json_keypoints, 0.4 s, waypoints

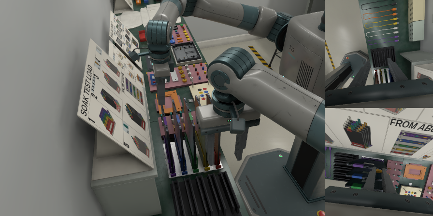R 643 -28 294, 8 -1 -100, -6 -100 0, 20. L 542 325 355, 0 0 -100, 100 -6 0, 60. Camera 720 712 893, -8 -75 -65, -97 20 -11
{"right": {"points": [633.0, -27.7, 413.6, 644.3, -8.5, 294.0, 642.0, -48.3, 294.0]}, "left": {"points": [542.2, 325.5, 474.9, 582.3, 323.1, 354.8, 502.0, 327.6, 354.9]}}

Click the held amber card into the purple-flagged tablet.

{"right": {"points": [633.4, -28.1, 393.6, 643.9, -18.6, 274.0, 642.7, -39.0, 274.0]}, "left": {"points": [542.4, 325.5, 474.8, 582.5, 323.1, 354.7, 502.2, 327.6, 354.8]}}
